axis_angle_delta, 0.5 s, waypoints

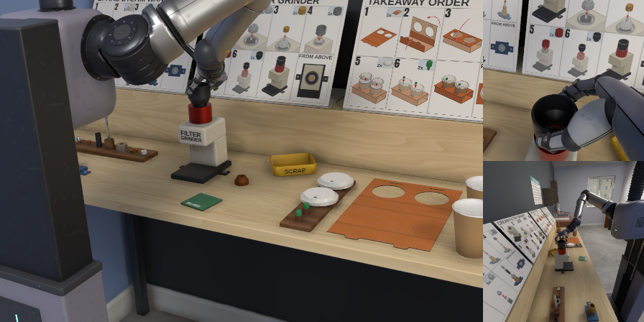R 476 -22 222, 14 69 -71, 98 -19 0, 52, tips 13 6 105, 20 70 105, 5 70 105, -9 36 47. Base. Camera -827 -889 603, 81 47 -35, 49 -87 -5

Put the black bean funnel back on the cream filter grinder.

position: 0.0 0.0 -0.7; rotation: 0.97 -0.10 -0.24 0.4; gripper: 3.7; thumb: 0.1 2.0 -0.2; index: -0.1 -1.1 -0.1; middle: 0.0 -1.1 -0.2; ring: 0.0 0.0 0.0
base: -0.1 -0.1 0.0
